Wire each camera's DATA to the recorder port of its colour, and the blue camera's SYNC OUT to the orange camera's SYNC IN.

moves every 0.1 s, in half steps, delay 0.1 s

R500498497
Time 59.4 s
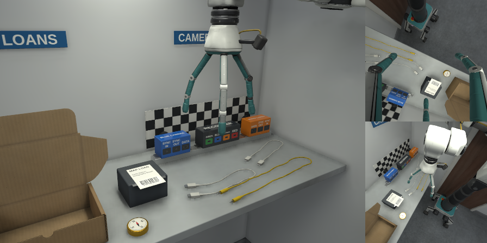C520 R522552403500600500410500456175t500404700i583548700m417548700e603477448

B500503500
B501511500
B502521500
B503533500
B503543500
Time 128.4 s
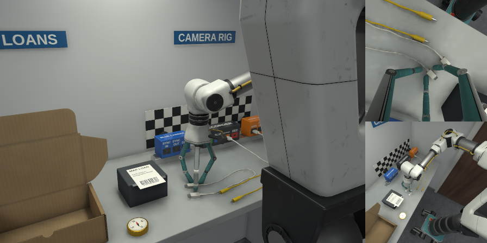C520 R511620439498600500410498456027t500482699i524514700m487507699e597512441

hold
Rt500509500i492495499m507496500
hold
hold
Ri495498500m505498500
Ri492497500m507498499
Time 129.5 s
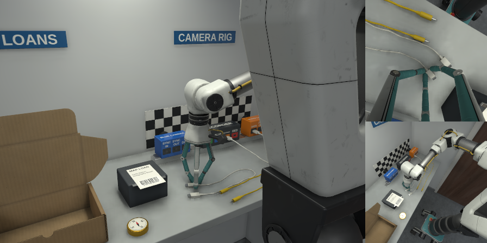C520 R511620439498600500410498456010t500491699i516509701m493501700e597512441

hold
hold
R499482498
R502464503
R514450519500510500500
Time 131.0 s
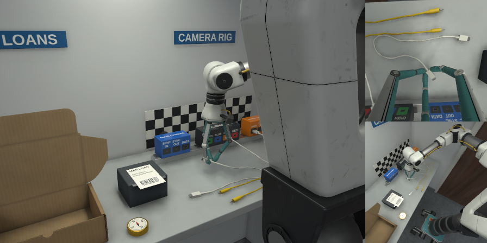C520 R528610462499600501401499511010t500491699i516510700m493501700e612505440

R545490564500548500500e524490495
R545490564502548499500
R545490564502550499500
R543488565502550499500
R546490565502550499500
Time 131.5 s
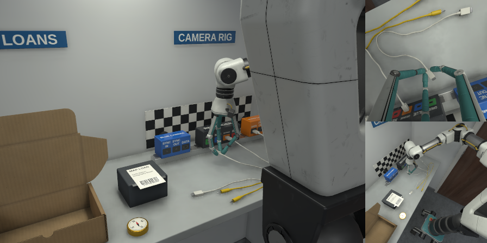C520 R537608475499600501410499543010t500491699i516510700m493501700e616503439

R544490567500550500500
R543492568501548502500
R532496571501536502500
R520502570502524499500
R504506559e463504510
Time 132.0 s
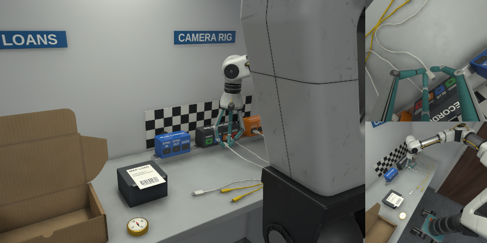C520 R545607489499600501426498567010t500491699i516510700m493501700e617504438

R492508543502504499500
R491506524
hold
hold
hold
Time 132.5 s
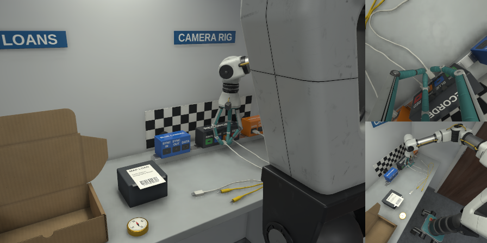C520 R544609495499600502427498569010t500491699i516510700m493501700e612504440

hold
hold
R498496497
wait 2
R490494500500496500500
R484492502500492500500
R485494504500492500500
R488494501500494500500
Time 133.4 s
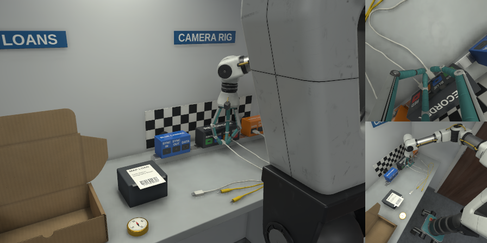C520 R542609496499600502425498566010t500491699i516510700m493501700e611504440

hold
hold
R500498497
R500498497
hold
hold
hold
R500498497
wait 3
R500498500
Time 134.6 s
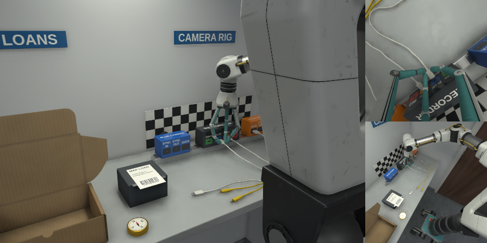C520 R542609496499600502425498566010t500491699i516510700m493501700e610504440

R497498502
R496498505
R497498502505500504500
R498498501513500508500
R502498499521500512500i499499500m502503500
R503498498526500515500t500501500i498498499m503506499
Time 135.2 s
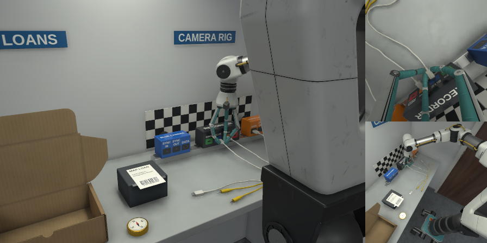C520 R541609497497600505425495565011t500491699i516510700m493501700e613505439

R502498496528500517500t500502500i496498499m504508499
R501498494526500518500t500503500i493498498m506510498
R499498496520500513500t500504500i489498498m508509499
Rt500504499i485499497m509507499
R494496499
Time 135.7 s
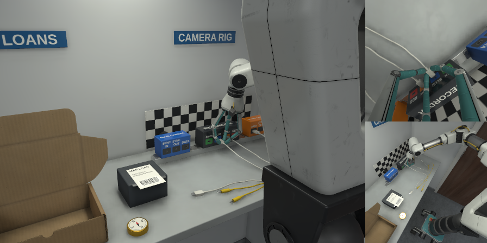C520 R542609498488597521426477563012t500492700i519509700m493506700e623506436

hold
hold
hold
Rt500520491i495499498m503495499
Rt500521490i492498497m505493498
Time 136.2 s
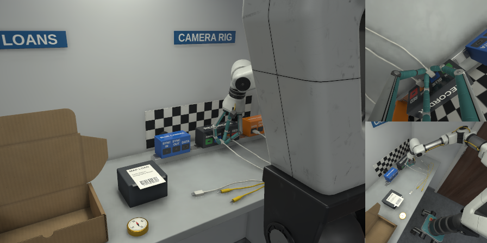C520 R542609498487597522426476563012t500492700i518509700m493506700e624507435

Ri490498496m506492497
Ri487495496m508493497
Ri485493495m509494496
Ri483491496m510497497
hold
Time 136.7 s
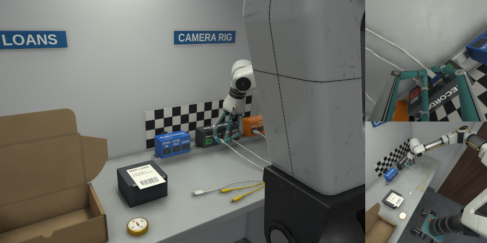C520 R542609497487597522426476563007t500497697i517511700m494499699e624507435

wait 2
R489494506
R487494510
R485494514
R482494516
R482494519
R480494520
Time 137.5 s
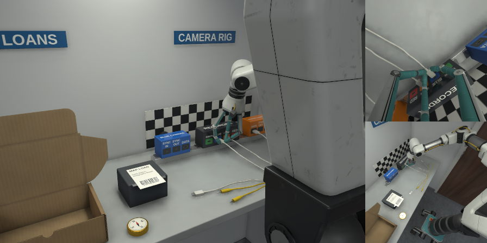C520 R542609498488597522426476563008t500494698i517508700m494498699e623507436

R481492522
R478492521i498502499m500507500e482494509
Ri496503499m501513500
Ri494504498m501518500
R486494508i490504498m503518500
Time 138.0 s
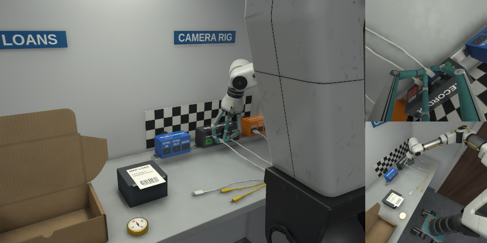C520 R542609500488597521426477564010t500494698i519510700m494503699e621506437

R491492502i487503497m504517500
R495492496i484500497m504516501
R496492495i482496496m506512501
R498492494
R498494494
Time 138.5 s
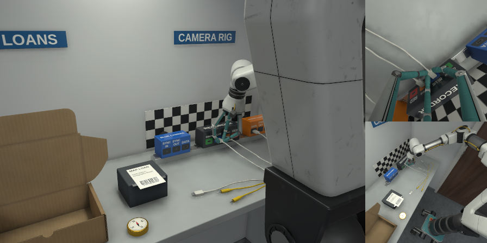C520 R542610498487597522426476563011t500500696i517515700m492511701e623506436

hold
R495494496i498489499m504487497
Ri498481497m507479494
Ri495477495m508479494
Ri492479494m507486495
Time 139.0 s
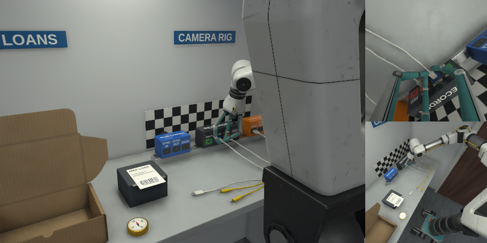C520 R543610498487597522426476563006t500503694i517500698m492496699e624506435

Ri493496497
Rt500481505i512505499m495510500
Rt500478506i510508499m494515501
Rt500476508i511510500m495515502
Rt500483503i504511502
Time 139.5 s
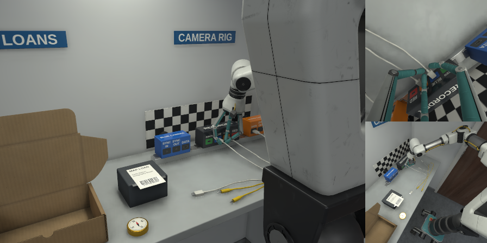C520 R542609498487597523426475563025t500482701i526504697m488505699e624506436

Rt500496500i499508503
Rt500503498i497505502m499501500
Rt500507498i496502501
hold
Ri499501500
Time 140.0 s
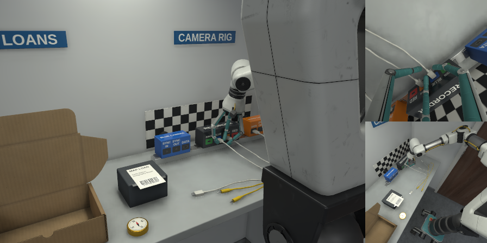C520 R542609498487597522426475563027t500482699i523513699m487507699e624506436

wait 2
R501482492
R501466482500498500500
R492458456500496500500
R483462430499490498500
R475476419496478498500
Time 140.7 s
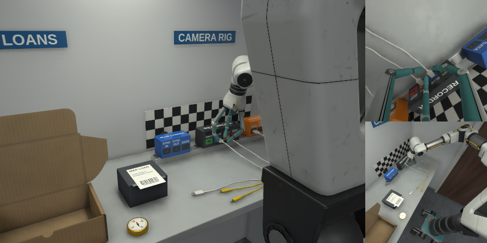C520 R541604493487597522425475562027t500482699i523513699m487507699e627504435

R472486421495466496500
R474496427494458495500
R474500432492452493500e494490505
R474502432492452493500e492488506
R474502435494450492500
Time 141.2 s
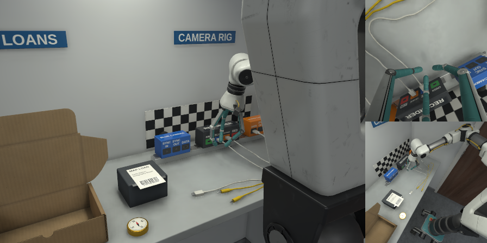C520 R536603478485598514410480540027t500482699i523513699m487507699e627502435

R473502433494450492500
R471502434495450494500
R472502431494452492500
R473504433496452491500
R473502433496452491500
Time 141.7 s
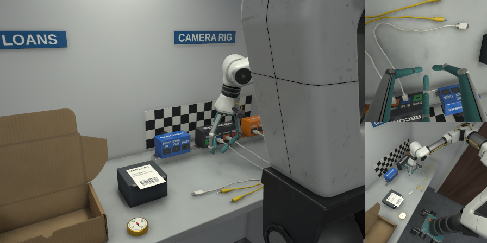C520 R531604465487599506401486509027t500482699i523513699m487507699e623502437

R472502431497452492500
R473502433498452491500
R473502433498452491500e468494511
R472502431498450491500
R472502431498450491500
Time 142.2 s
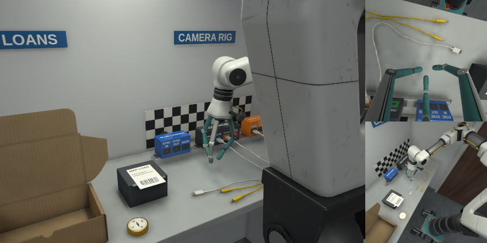C520 R525605452491600501403492476027t500482699i523513699m487507699e617501439

R472502431500450490500
R470502430501452492500
R470504425501454492500
R468506419502460493500
R469514421501472494500
